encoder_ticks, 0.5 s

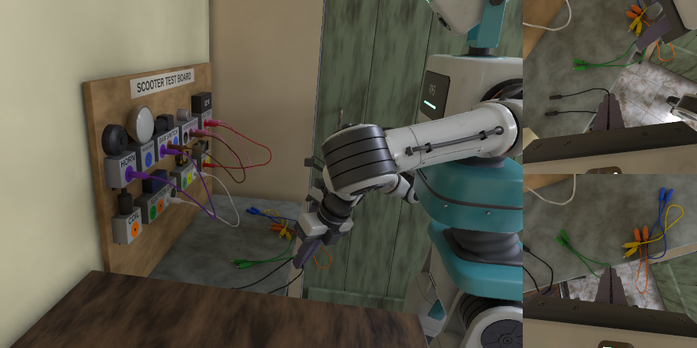R joints 6 8 -36 118 -6 -101 61, 409 -103 797, 39 -4 -92, -40 -91 -13, 2. L joints 82 30 -121 119 36 -54 61, 405 51 796, 37 -25 -90, -75 -64 -13, 1. Torso joints 391. Base. Camera 372 908 1320, 15 -93 -33, -98 -17 3
2118,2134,1634,3393,1978,896,2738,2,2987,2390,667,3401,2460,1433,2739,1,391,0,0,2048

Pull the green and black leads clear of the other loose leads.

2081,2165,1645,3357,2007,950,2745,0,2922,2352,660,3345,2433,1452,2750,0,391,0,0,2048
